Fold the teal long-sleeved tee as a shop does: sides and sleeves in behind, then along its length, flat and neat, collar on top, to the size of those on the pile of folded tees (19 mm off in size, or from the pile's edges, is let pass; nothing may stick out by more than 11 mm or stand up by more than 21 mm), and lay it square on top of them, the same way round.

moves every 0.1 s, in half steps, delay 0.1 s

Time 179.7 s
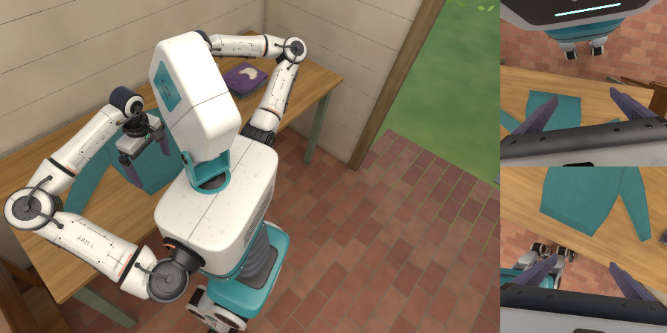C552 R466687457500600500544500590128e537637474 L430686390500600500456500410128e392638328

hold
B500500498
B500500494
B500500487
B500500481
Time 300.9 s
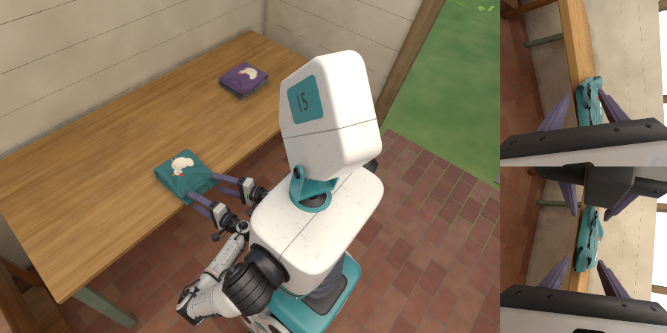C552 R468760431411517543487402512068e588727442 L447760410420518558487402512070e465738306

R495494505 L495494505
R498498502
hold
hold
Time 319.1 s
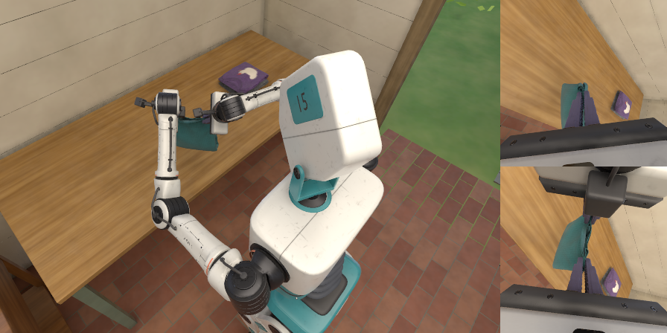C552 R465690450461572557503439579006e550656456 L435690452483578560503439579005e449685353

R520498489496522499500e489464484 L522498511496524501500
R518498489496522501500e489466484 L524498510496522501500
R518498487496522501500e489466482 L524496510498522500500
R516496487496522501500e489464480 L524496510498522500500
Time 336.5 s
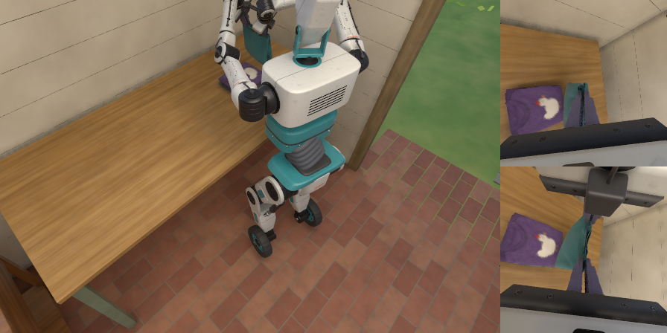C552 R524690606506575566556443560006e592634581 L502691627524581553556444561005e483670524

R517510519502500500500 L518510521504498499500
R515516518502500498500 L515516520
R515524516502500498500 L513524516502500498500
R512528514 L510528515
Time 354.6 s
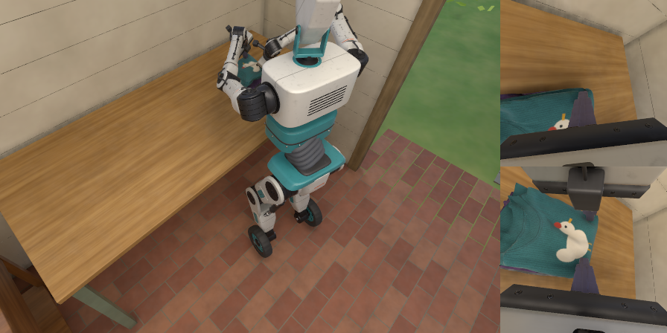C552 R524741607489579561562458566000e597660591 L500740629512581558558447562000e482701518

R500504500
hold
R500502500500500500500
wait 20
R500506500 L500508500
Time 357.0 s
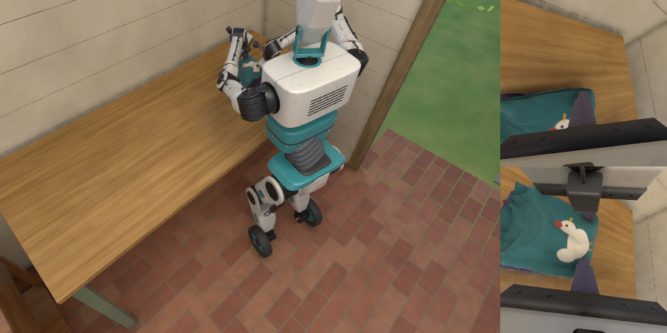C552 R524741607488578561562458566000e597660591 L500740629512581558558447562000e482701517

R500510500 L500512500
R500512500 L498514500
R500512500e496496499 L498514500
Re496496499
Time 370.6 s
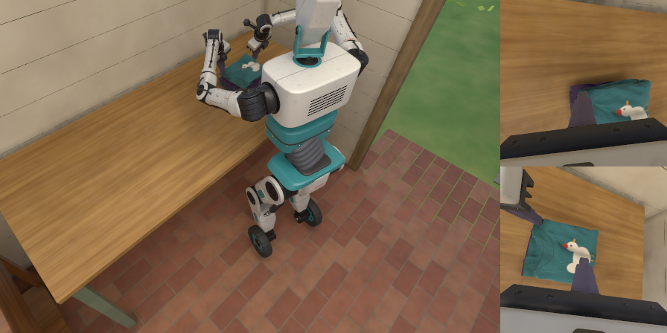C552 R512724604489589543566474571000e593654589 L469743598508594534565469570000e461704504

R484504454504498499500
R480506440504498497500
R480510440504500497500
R479514443504500499500
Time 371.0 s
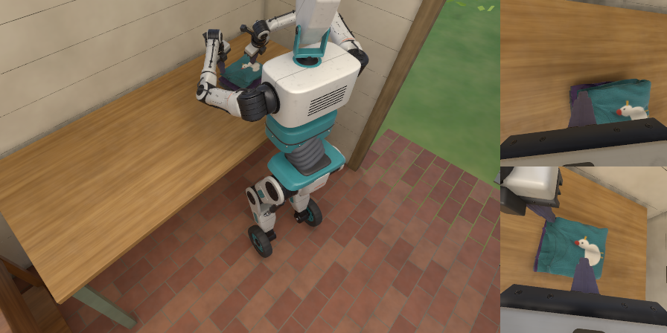C552 R508726592489588546565471570000e585654587 L469743598508594534565469570000e461704504

R479518447e457502485
R480520451502500500500e457502483
R481522455504498499500e459504482
R479526459
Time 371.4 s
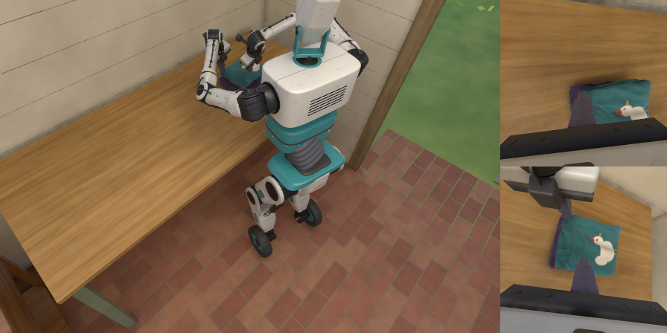C552 R503730581490587548565469570000e575655583 L469743598508594534565469570000e461704504

R480536463 L500500500
R482544466
R486540474
R489530484
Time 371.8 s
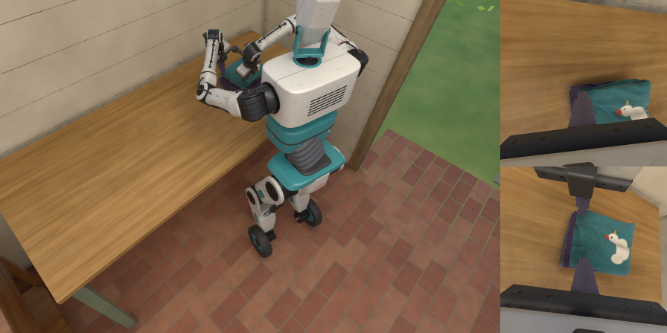C552 R499739574490587548565469570000e567660580 L469743598508594534565469570000e461704504

R495514493
R497504496
hold
R500500500
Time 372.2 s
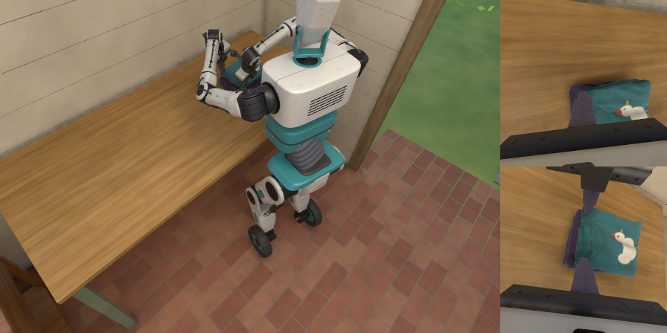C552 R498741573489587548565469570000e566661579 L469743598508594534565469570000e461704504

R500502502
R499508508 L502504502
R498516512 L505508503
R497520509 L503512504
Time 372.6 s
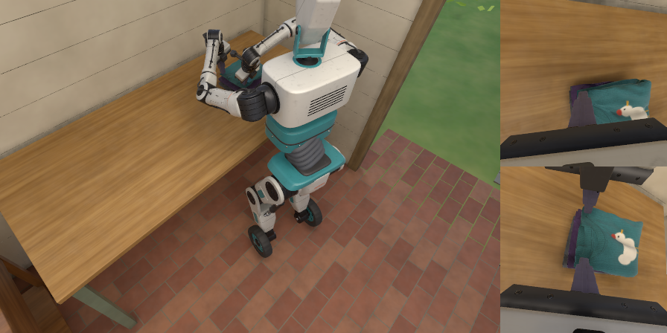C552 R498742574489587548565469570000e566662580 L470744598508594534565469570000e462705504

R498518502 L500512502
R500514500 L500512500
R500510500 L500510500
R500506500
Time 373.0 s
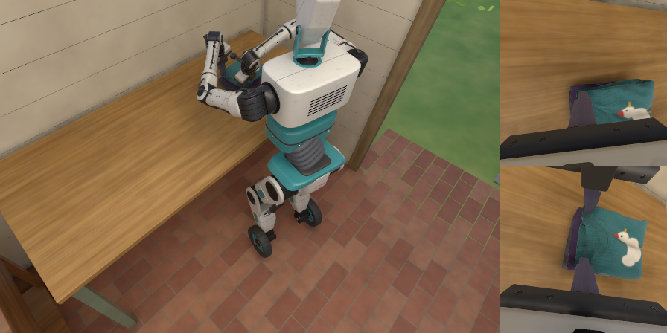C552 R498745575489587548565469570000e566664580 L470746599508594534565469570000e462705504

R500506500
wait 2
R500506498 L498506498
R498506498 L497506496
R495506497 L495506497
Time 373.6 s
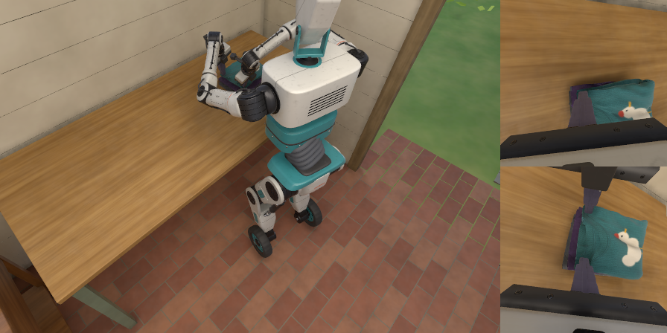C552 R498745574489587549565469570000e566664580 L470746599508593535565469569000e462705504

R495506493 L493506495
R492506491 L491506493
R492506491 L491506491
R492506491 L491506491
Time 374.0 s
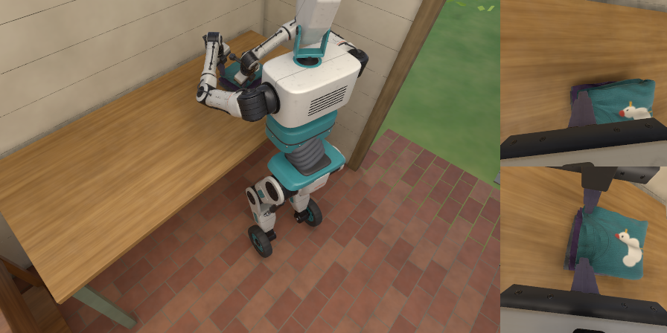C552 R497745574489587549565469569000e564664579 L469746598508593535565469569000e461706503

R494506491 L491506493
L493504495
R497506494
hold
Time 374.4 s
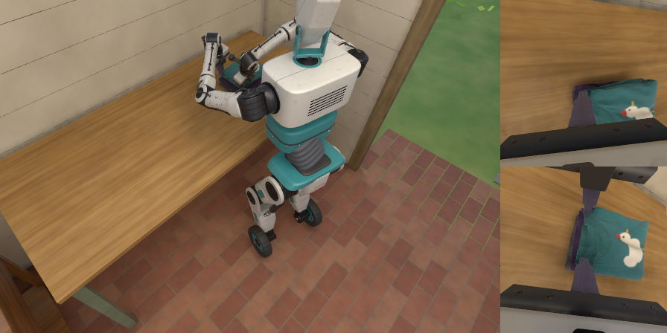C552 R496745573489586549565469569000e564664578 L468746597508594535565469570000e460706502

hold
hold
R499490496e502486500 L498488500
R499474496 L498472500
R500456500502500500500 L500454502502500498500
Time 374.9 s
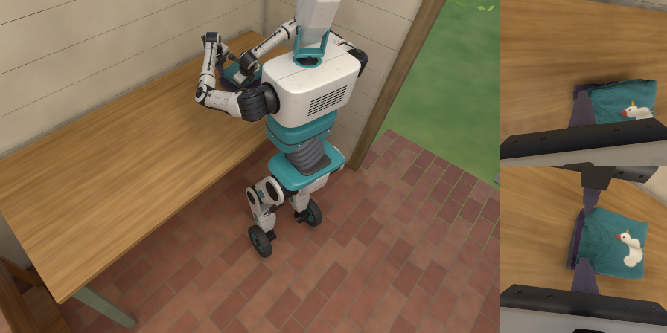C552 R496743572489587548565469570000e564662578 L467743596508594534565469570000e460705502

R500448500504500497500 L502446500504500497500
R498446498506500497500 L499444496506500497500
R493446497508500497500 L497444492508500497500
R493446493510500496500 L498446488508500497500
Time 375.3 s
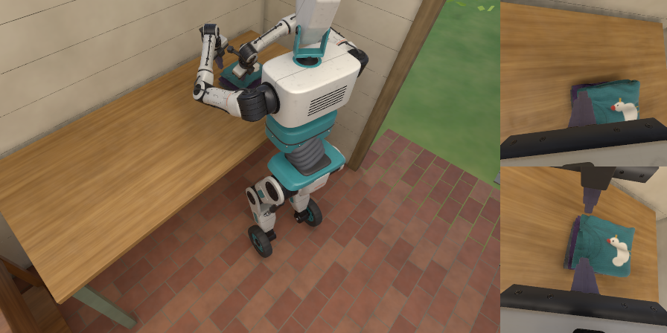C552 R495731572491585552564465569000e563656576 L467731596510592538564465568000e458702502

R491450491507498495500 L498448486508498497500
R491458491506498497500e485472480 L498456486508498497500
R491466493506500497500 L498466488506500497500
R495482497 L499482492
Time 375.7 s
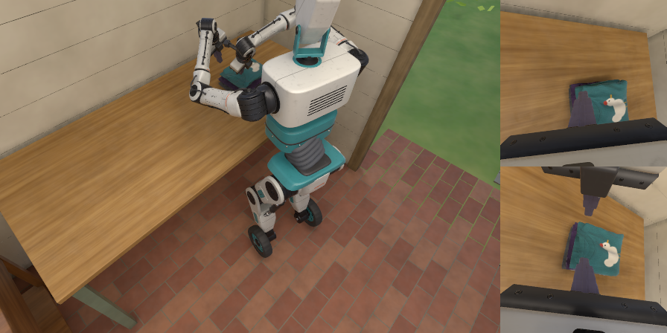C552 R493721570493582556562460567000e560650572 L467721593511589543562460567000e455701500

hold
R500500500
L500500500
hold
hold
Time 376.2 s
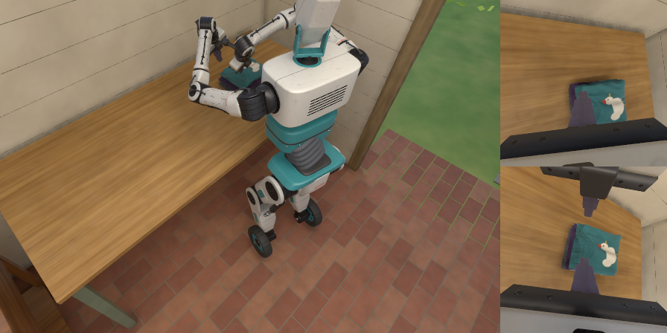C552 R493720570493582556562459567000e560650572 L467721592512589543562459567000e454700500

R509500507 L508500509
R521498517502500502500 L516500522502500500500
R535496531503498504500 L528500538506498499500
R547496539502498502500 L538502549508496499500
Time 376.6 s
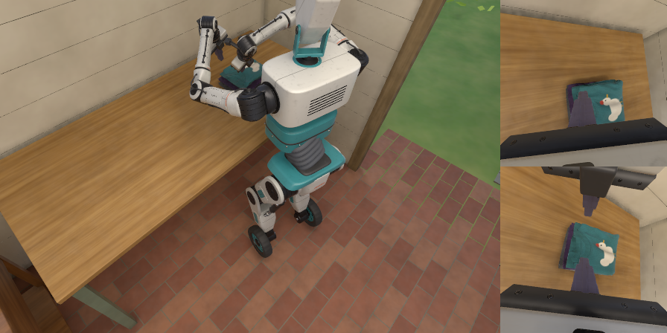C552 R498720573491581557562459567000e565649575 L470720597512588545562458566000e457700502

R554494544504498501500 L545502554508498499500
R554494546504498501500 L545502555508498499500
R552494544504500501500e561490527 L545504555508498499500
R552494544504500501500e560488521 L545504555508498501500
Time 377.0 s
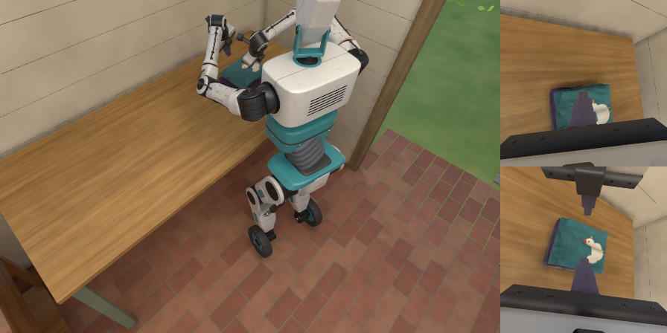C552 R509719583489580560562458567000e578648582 L480721609512586550560454565000e464698509

R550494545e562492520 L545504555508498499500
R550494545502500502500e566496520 L546506557510496498500
R552496544e568500517 L548508559510496500500
R552496544e567500514 L550510561510496498500
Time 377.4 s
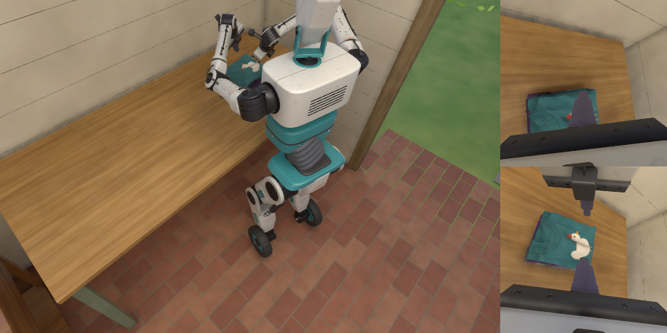C552 R521718593488578561562458566000e593647587 L491723622511583555559450563000e473696516

R547496543500500498500 L548514557510496498500
R543498538 L542520550510498498500
R537498528 L533528539508498499500
R529498518 L523538529506498501500
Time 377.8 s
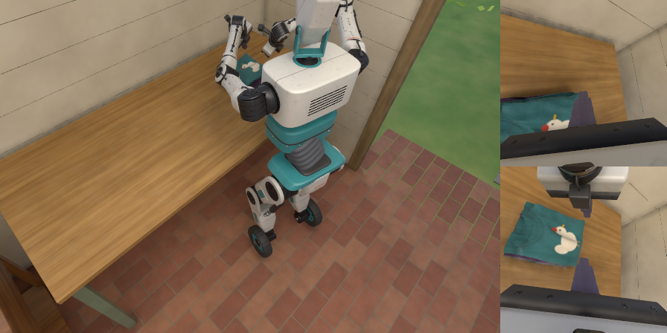C552 R530717601488579561562458566000e604647588 L499726632511579560557445561000e481694520

R520500509 L513538516
R511500504 L505530507502500500500
L503516504
hold
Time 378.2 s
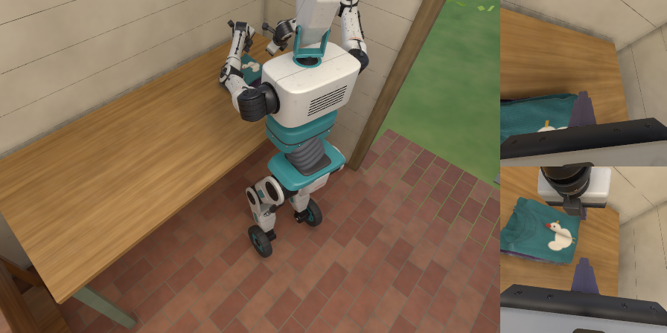C552 R533717603488579561562458566000e609648589 L502734635511578562557444561000e485695521

L500500500
hold
L498502498
L498508498
L497516496
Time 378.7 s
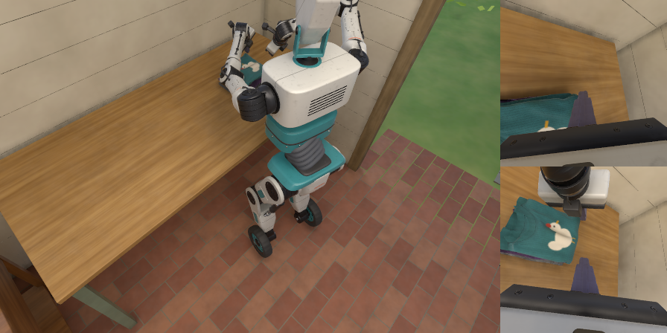C552 R533717603489579561562458566000e609648589 L502734635511578562557444561000e485696520

L497522494
L495524495
L495526495
L493524493
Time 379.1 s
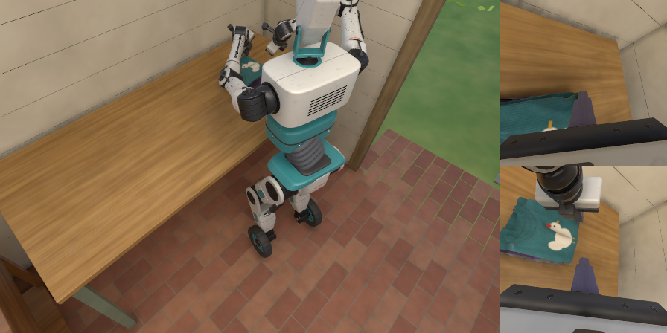C552 R533717603489579561562458566000e609648589 L501738634511578562557444561000e485699519

L494522491
L495520493
L497514496
L497512496
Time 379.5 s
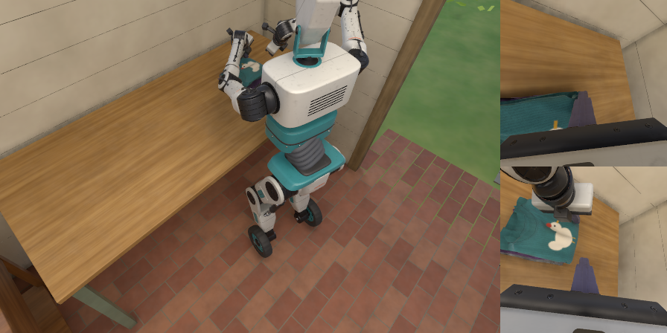C552 R533717603489578561562458566000e609648589 L500742633511577563557443560000e483702518

hold
hold
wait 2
R502500498 L497494496
R505498495 L497476496
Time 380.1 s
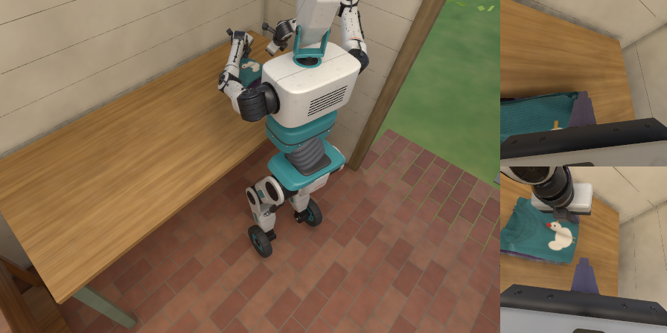C552 R533717602489578561562458566000e609648589 L500742633511577563557443560000e483702517

R511494492 L497458496
R515494490 L497442496
R514494488 L495444493498500500500
R514494488 L490450487494502501500
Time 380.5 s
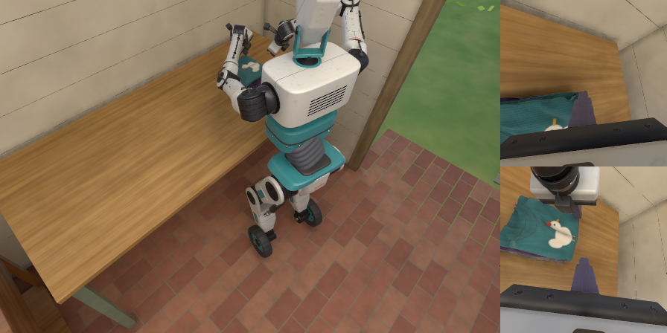C552 R535716601488578561562458566000e611648588 L500733632511578562557444561000e482699518

R514494488 L482458479492502501500
R516494487 L475460470492504501500
R516492485 L465464459492504501500
R514492486e510488496 L460468452492502501500
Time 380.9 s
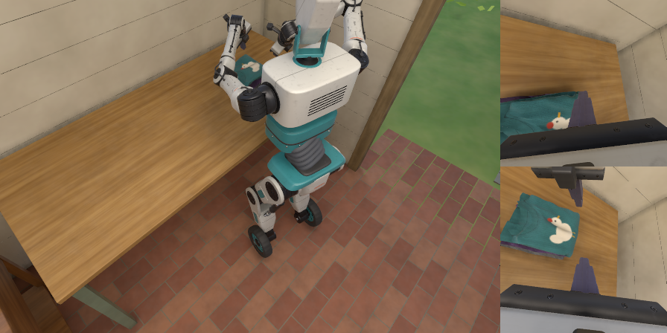C552 R539714597488578561562458566000e614647588 L495722627511581557558448562000e476694518

R512494488 L462480455492502499500
R509498492 L470488466494502499500
R506500497 L485494482496502501500
L497500494
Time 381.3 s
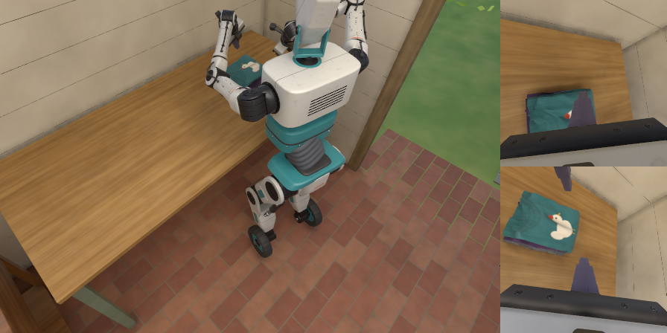C552 R542713595488578561562458566000e615645587 L487718618512584553559451564000e470694515

hold
hold
R501498496500500500510 L492496489498500500510
R503498493500500500531 L486490478498500500531
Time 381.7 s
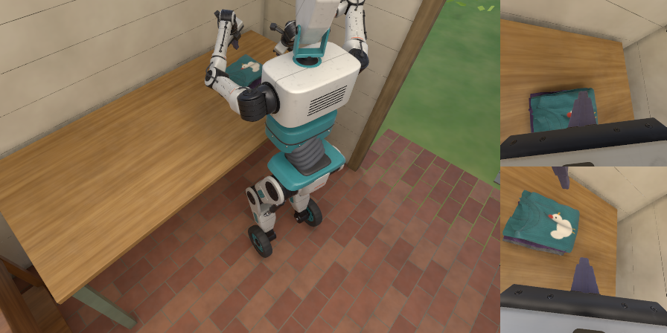C552 R542713595489579561562458566000e615645587 L487718617512584552560452564000e470694515

R507496491 L476486465498500500500
R508494489500500500540 L470484454496502499540
R508492487500500500532 L468482451496502499540e472510478
R508492487500500500534 L465482449496502501540
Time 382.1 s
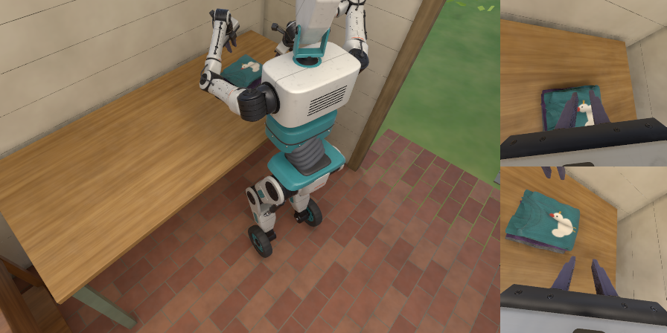C552 R543712592488578561562458566053e616644587 L480714608512585551560453565046e464696510

R508492489 L465484449496502501528
R508492489500500500522 L466484451496502499529
R506490489 L466484451494502499500
R506488489500500500522 L466484451496502499522
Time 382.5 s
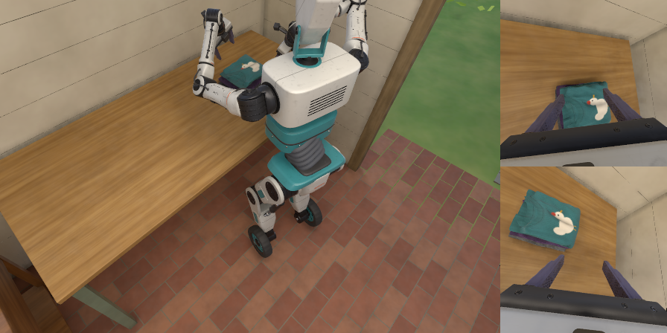C552 R545710590488578561562458566096e617643586 L473710596513587548561455565096e457697504

R506488489 L466484451496502499500
R507490491500500500511 L466486451496500499511
R505492493 L474490462e467488469
R503494495 L481494473e467480471
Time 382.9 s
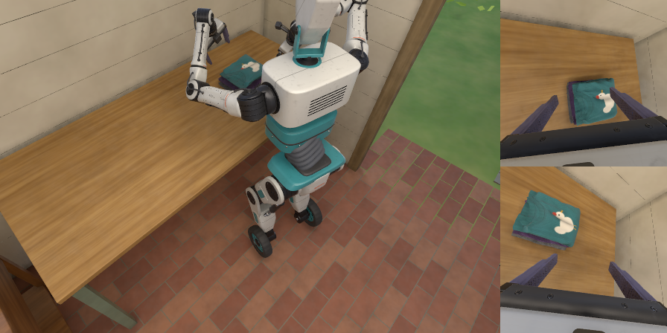C552 R546707588488578561562458567127e617642586 L466707586514587547561456566128e450696497

R500496498 L490496485498502500500e481486485
hold
hold
hold
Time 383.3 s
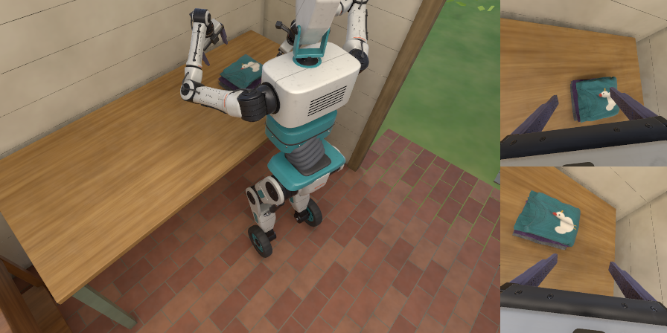C552 R546707587488578561562458566127e617642586 L464707584514588546562456566128e448695495

R498500502500498498500
R497500507499496496494
R496502513497492494500
R493502519495488493488
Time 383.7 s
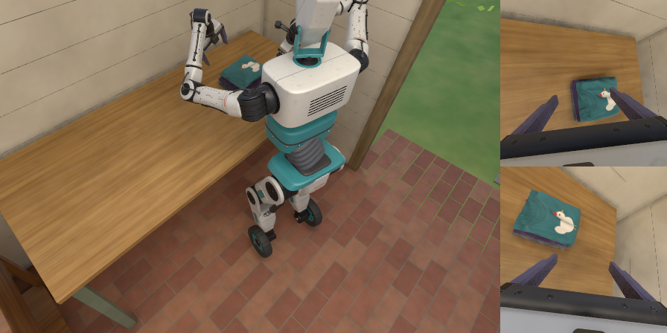C552 R546707589488579560558457569127e618642586 L464707584514588546562456566128e448695495

R490502528494482491500
R487504531494478489480
R487506532494478487500e512504500
R487506532494478485473
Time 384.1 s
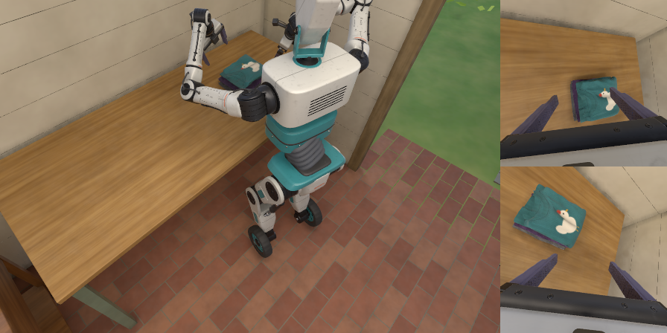C552 R543708595487583553543456579119e622644586 L464707584514588546562456566128e448695495

R487506532494476485500
R487508532494476487493
R487508531494476487500
R486510529492476487492
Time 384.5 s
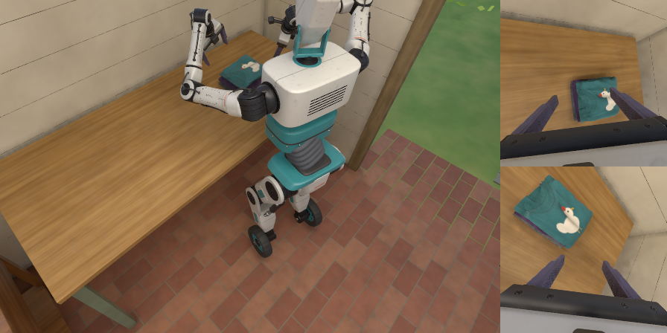C552 R540710603487588546523457588093e622646587 L464707584514588546562456566128e448695495

R486510529494476487500
R486510529494476487493
R486512527494478485500
R486512527494478485492
